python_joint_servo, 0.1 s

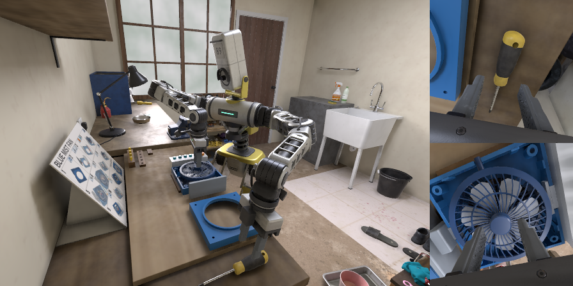R joints 112 12 -106 104 -72 75 125, 364 11 106, 1 -1 -100, -62 -79 1, 46. L joints 98 40 -110 45 -70 75 -27, 607 389 80, 15 -9 -98, 48 88 -1, 48. Torso joints 369. Base. Camera 990 535 514, -77 -53 -36, -58 82 3
right.servo_j([1.953, 0.204, -1.857, 1.812, -1.251, 1.309, 2.175])
right.gripper.move(0.046)
left.servo_j([1.709, 0.706, -1.912, 0.779, -1.226, 1.314, -0.474])
left.gripper.move(0.048)
torso.move(0.369)
base.move(0.000, 0.000, 0.000)

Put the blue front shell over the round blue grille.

right.servo_j([1.988, 0.271, -1.834, 1.832, -1.218, 1.353, 2.131])
left.servo_j([1.748, 0.703, -1.941, 0.880, -1.253, 1.311, -0.182])
left.gripper.move(0.045)
